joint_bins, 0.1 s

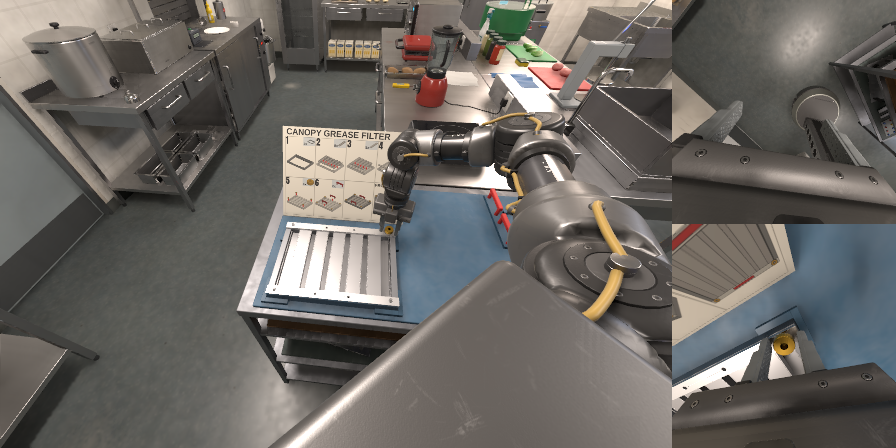R joints 75 62 -98 88 -69 -6 -8, 469 -499 63, 0 -1 -100, -84 -55 1, 36. L joints -28 125 23 116 -67 23 136, 418 475 325, 0 0 -100, 0 -100 0, 110. Torso joints 906. Base. Head -35 48. Camera 115 -45 700, 55 -38 -74, -57 -82 0

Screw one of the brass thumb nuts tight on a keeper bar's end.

134 126 118 126 132 132 85 84 128 128 128 128 128 128 128 255 128 128 128 128 128 128
